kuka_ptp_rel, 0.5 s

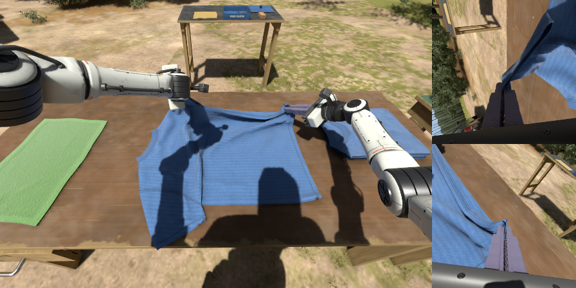R joints 54 21 -13 29 76 -48 -90, 772 -310 881, 73 44 -52, 64 -70 32, 3. L joints 95 10 -124 63 43 -58 10, 766 175 981, 80 31 -51, -50 -13 -86, 3. Torso joints 399. Base. Head 0 49. Camera 148 0 1365, 66 0 -75, 0 -100 0

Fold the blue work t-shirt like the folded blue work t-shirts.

R: PTP_REL {A1 0.52, A2 1.42, A3 -0.15, A4 -1.57, A5 2.31, A6 -5.47, A7 -18.16}
R: GRIP(0.0)
L: PTP_REL {A1 1.92, A2 1.36, A3 -0.50, A4 12.97, A5 2.10, A6 -11.39, A7 10.00}
L: GRIP(0.0)
SET_torso({t1 1.5})
